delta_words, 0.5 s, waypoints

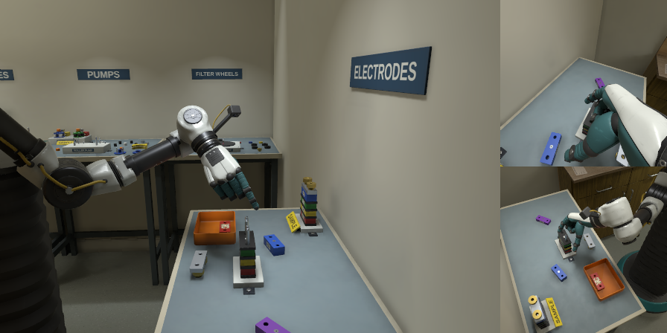R -3 273 758, 52 85 11, 21 0 -98, 62, tips 15 -6 124, 15 99 125, 6 44 74, -10 40 66, -22 39 59. Base. Camera 432, 0 26 97, 100 0 0

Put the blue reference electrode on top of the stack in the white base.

R right 37 down 79 away 41 ccw 6 open 1t500500500m500500500r500500500l500500500 B500500500
